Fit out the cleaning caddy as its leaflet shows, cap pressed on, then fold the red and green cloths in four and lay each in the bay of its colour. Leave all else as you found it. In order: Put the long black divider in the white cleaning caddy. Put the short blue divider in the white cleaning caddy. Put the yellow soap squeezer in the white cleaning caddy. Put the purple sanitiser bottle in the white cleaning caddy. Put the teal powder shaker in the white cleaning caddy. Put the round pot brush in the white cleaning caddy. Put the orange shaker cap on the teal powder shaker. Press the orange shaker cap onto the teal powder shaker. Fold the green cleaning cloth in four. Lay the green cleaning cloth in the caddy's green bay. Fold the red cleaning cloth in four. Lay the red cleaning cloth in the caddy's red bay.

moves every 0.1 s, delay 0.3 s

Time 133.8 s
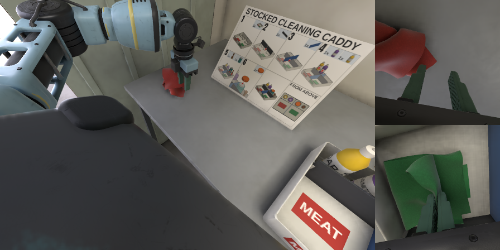C554 R620603218500600499435501576004e614540141 L497600371499600502554502416036e426537344 E540554

R494503507
R492502508
R490501511
R489502513
R489503513
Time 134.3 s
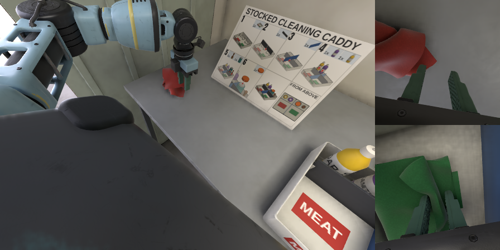C554 R616609222500600500435500576024e617539146 L497600371499600502553502416036e426537344 E540554

R490500512
R493490509
R496481505
R498474502
R499473500
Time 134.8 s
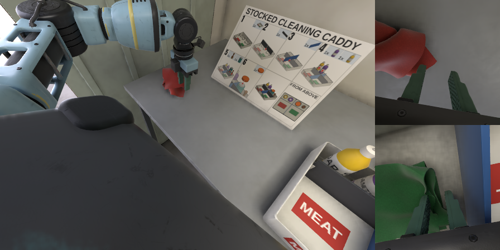C554 R611609228500600500435500576024e620538153 L497600371499600502554502416036e426537344 E540554

R500483500
hold
hold
hold
L500511499500495500500
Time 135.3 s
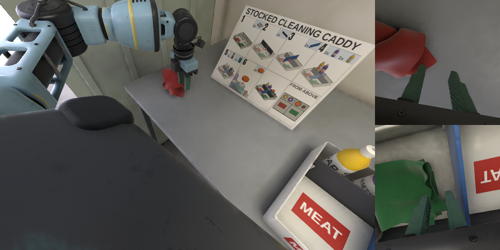C554 R610598229500600500435500576024e619535153 L497600371499600502554502416036e426537344 E540554

L499523497501490500500
L499528497501488500500
L499525498500489500500
L496519503500493500500
L493512508
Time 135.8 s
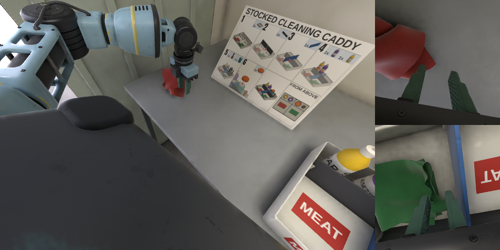C554 R610598229500600500435500576024e619535153 L497607370498600502561503421036e426539344 E540554

L494509506
L498509502
hold
L500503500
hold
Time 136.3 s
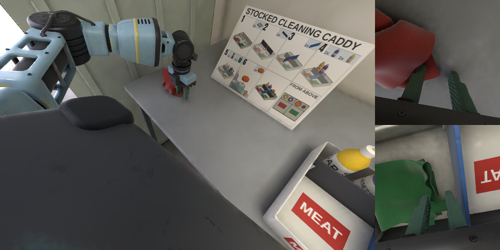C554 R610598229500600500435500576024e619535153 L495615372498600502568503427036e426543344 E540554

hold
L499503501500500500493
L498503502500500500486
L498503502
L498503501500501501490
L498504502501501501490
L498504502501500502494
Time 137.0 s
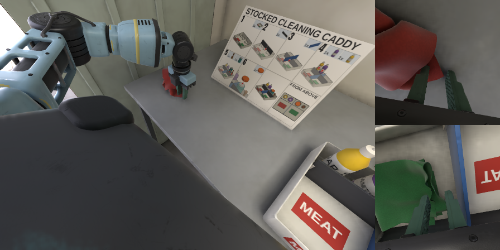C554 R610598229500600500435500576024e619535153 L494615373498600503568503427022e426543344 E540554

L497503502502500502494
L497504502503500503500
L497504502503500503495
hold
L498503501501500501500
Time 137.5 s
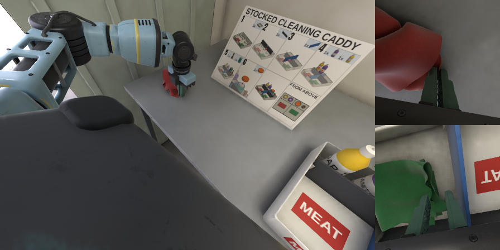C554 R610598229500600500435500576024e619535153 L494615374496600505567507426004e426543344 E540554

hold
L499503500500500501500
L499503500
R500496501 L499501500
R500479501e499491500 L500487499499499498500e495492499
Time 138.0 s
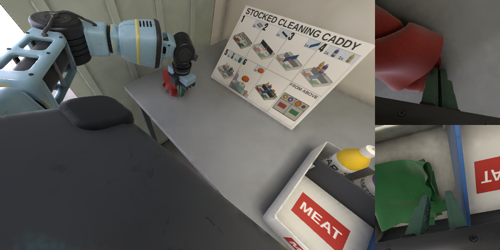C554 R610598229500600500435500576024e619535153 L493615375493599509567511427002e427543344 E540554

R500461501500501500503 L502470497499498496500e491488498
R497456503501504501500 L504461497499497495500e492486498
R494462507502508503505 L503461497499497495500
R490473515502511506500 L504461497499497495500
R485484521502514508503 L504461496499497495500
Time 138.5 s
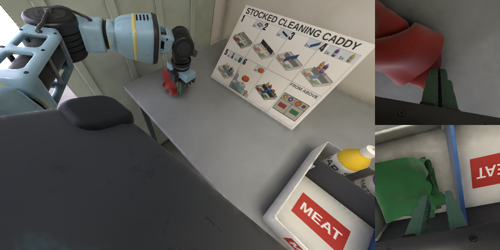C554 R610589229500600500435500576025e619532153 L494609374496600508569509428002e425540344 E540554

R481493524501515509500 L504461496499497495500
R479496526500515510504 L506460495500497495500
R477498529500514511500e505491525 L507458495501495495500e499485497
R476500532501514510503e504491526 L508455494502493494500e499482497
R475501532501515510500 L510454492502492494500
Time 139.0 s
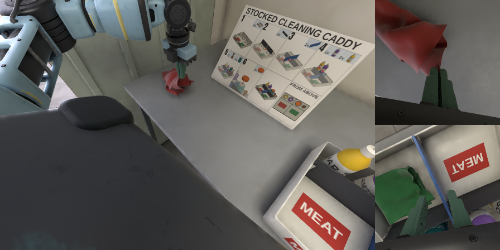C554 R603576238489599505454490588033e620527159 L496587372505600507573501432002e420534342 E540554

R474501532501515510503 L510455491502492494500
R475499533501515510500 L511454491503492494500
R475499534501515510503 L511454491503492493500
R475499534501514510500e500497526 L511454491503492493500e505481497
R475500533501514510503e499496524 L511454491503492494500
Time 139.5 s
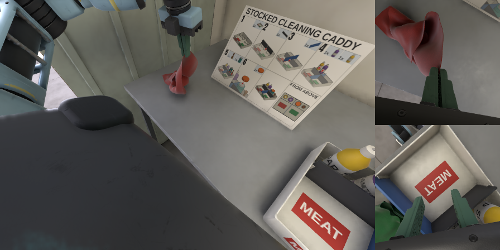C554 R590576255472595511482484597043e622524174 L500563368515598511581495441002e420526341 E540554

R476500533501515510500 L513456490503492494500
R476500533501515510503 L514459489502492494500
R475499534501515510500 L516465488501492494500
R475499534501515510504 L517472487501491494500
R476499534501515510500e495500525 L518480485500491495500
